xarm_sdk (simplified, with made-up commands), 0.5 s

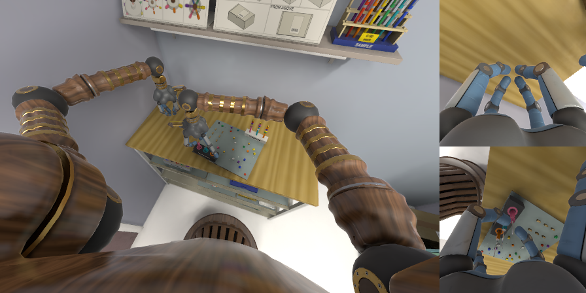R 533 223 952, 0 0 -100, 85 -53 0, 19, tips 0 -19 163, 144 0 159, 0 20 163, -141 0 162. L 715 445 961, 0 0 -100, -32 -95 0, 19, tips 0 20 179, 20 0 179, 0 -19 179, -19 0 179. Base. Camera 107 18 1619, 53 10 -84, 19 -98 0
right.set_servo_cartesian([533.1, 222.7, 951.7, 180.0, 0.3, 58.0])
right.set_gripper_position(83)
right.move_thumb(0.0, -19.1, 163.1)
right.move_index(144.1, 0.0, 159.3)
right.move_middle(0.2, 19.6, 163.1)
right.move_ring(-141.2, -0.1, 161.9)
left.set_servo_cartesian([714.9, 444.5, 961.2, 179.8, 0.0, -18.4])
left.set_gripper_position(84)
left.move_thumb(0.0, 19.7, 179.2)
left.move_index(19.8, 0.0, 179.0)
left.move_middle(0.4, -19.2, 178.8)
left.move_ring(-19.2, 0.0, 178.5)
base.move(0.0, 0.0, 0.0)

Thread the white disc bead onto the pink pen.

right.set_servo_cartesian([554.3, 179.1, 1016.2, 180.0, 0.0, 55.7])
right.move_thumb(0.0, -18.8, 163.1)
right.move_index(145.3, 0.0, 158.3)
right.move_middle(0.2, 19.2, 163.2)
right.move_ring(-147.1, -0.1, 156.6)
left.set_servo_cartesian([714.7, 444.6, 961.3, 179.8, 0.0, -18.4])
left.set_gripper_position(83)
left.move_index(19.7, 0.0, 179.0)
left.move_middle(0.4, -19.3, 178.9)
left.move_ring(-19.5, 0.0, 178.7)
base.move(0.0, 0.1, 0.0)
